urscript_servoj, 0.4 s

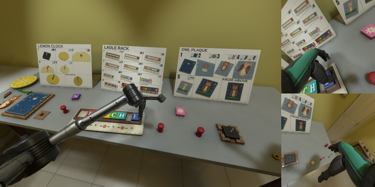R joints 115 90 -85 126 -114 101 -106, 422 -412 270, -1 0 -100, 69 -72 -1, 96, tips 15 -12 123, 21 106 124, 4 106 125, -13 107 122, -28 104 102. L joints 49 31 -50 105 21 -85 55, 550 104 40, -1 0 -100, -100 -8 1, 57, tips 15 -11 124, 24 -83 125, 6 -83 125, -10 -40 66, -21 -39 60. Torso joints 233. Base. Head 11 32. Camera 149 17 494, 75 17 -63, 20 -98 -3
servoj([2.0096, 1.5773, -1.4909, 2.1973, -1.9902, 1.7541, -1.8462]) # right
rq_move(0) # right
set_thumb([0.015, -0.012, 0.123]) # right
set_index([0.021, 0.106, 0.124]) # right
set_middle([0.004, 0.106, 0.125]) # right
set_ring([-0.013, 0.107, 0.122]) # right
set_little([-0.028, 0.104, 0.102]) # right
servoj([0.8472, 0.5463, -0.8774, 1.8264, 0.3718, -1.4810, 0.9536]) # left
rq_move(103) # left
set_thumb([0.015, -0.011, 0.124]) # left
set_index([0.024, -0.083, 0.125]) # left
set_middle([0.006, -0.083, 0.125]) # left
set_ring([-0.010, -0.040, 0.066]) # left
set_little([-0.021, -0.039, 0.060]) # left
set_torso([0.233])
set_base([0.000, 0.000, 0.0000])
set_head([0.1992, 0.5507])

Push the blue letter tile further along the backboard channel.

servoj([2.0080, 1.5780, -1.4925, 2.1952, -1.9911, 1.7510, -1.8474]) # right
servoj([0.7909, 0.7359, -0.8062, 1.8901, 0.4771, -1.3850, 0.9000]) # left
rq_move(102) # left
set_index([0.024, -0.082, 0.125]) # left
set_middle([0.006, -0.084, 0.125]) # left
set_little([-0.021, -0.039, 0.059]) # left
set_base([0.000, 0.000, -0.0002])
set_head([0.2008, 0.5491])
